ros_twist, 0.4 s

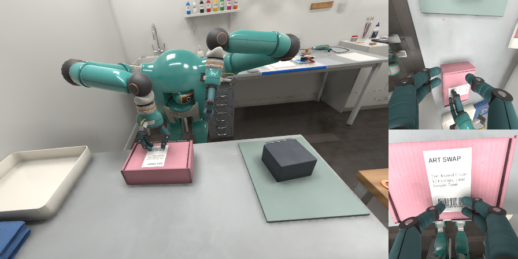R 524 -62 888, 1 -1 -100, -3 -100 1, 31, tips 0 -24 146, 12 23 147, -12 23 147. L 487 143 989, 33 -19 -93, 94 -4 34, 46, tips 0 32 145, 12 -31 146, -12 -31 146. Base. Camera 1035 121 1293, -83 -6 -56, 0 100 -9

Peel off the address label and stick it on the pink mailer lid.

right_twist: {linear: {x: 0.000, y: -0.001, z: 0.008}, angular: {x: -0.01, y: 0.01, z: -0.01}}
right_gripper: {position: 0.008}
right_thumb: {thumb_x: 0.000, thumb_y: 0.028, thumb_z: -0.007}
right_index: {index_x: 0.000, index_y: -0.024, index_z: -0.005}
right_middle: {middle_x: 0.000, middle_y: -0.023, middle_z: -0.004}
left_twist: {linear: {x: 0.000, y: 0.000, z: 0.000}, angular: {x: 0.00, y: 0.00, z: 0.00}}
left_gripper: {position: 0.046}
left_thumb: {thumb_x: 0.000, thumb_y: 0.000, thumb_z: 0.000}
left_index: {index_x: 0.000, index_y: 0.000, index_z: 0.000}
left_middle: {middle_x: 0.000, middle_y: 0.000, middle_z: 0.000}
cmd_vel: {linear: {x: 0.000, y: 0.000}, angular: {z: 0.000}}
